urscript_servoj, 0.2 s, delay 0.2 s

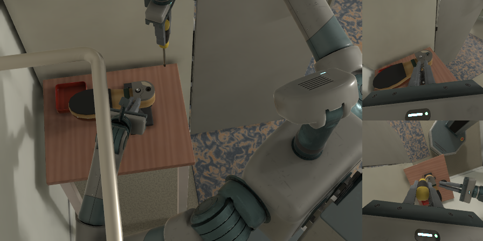R joints 107 21 -84 94 106 -101 -132, 585 -52 418, 1 -1 -100, -45 89 -1, 31. L joints 32 38 -33 130 -124 71 5, 571 89 222, 47 -65 -60, -81 -58 0, 10. Torso joints 711. Base. Camera -95 530 1586, 34 -33 -88, -68 -73 1
servoj([1.8613, 0.3632, -1.4650, 1.6351, 1.8485, -1.7598, -2.3019]) # right
rq_move(193) # right
servoj([0.5577, 0.6706, -0.5674, 2.2700, -2.1637, 1.2317, 0.0868]) # left
rq_move(234) # left
set_torso([0.711])
set_base([0.000, 0.000, 0.0000])

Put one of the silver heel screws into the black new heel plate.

servoj([1.8613, 0.3623, -1.4654, 1.6328, 1.8481, -1.7607, -2.3032]) # right
rq_move(255) # right
servoj([0.2578, 0.7664, -0.4719, 2.2718, -2.3717, 1.0511, 0.1263]) # left
rq_move(242) # left
set_base([0.000, 0.000, -0.0003])
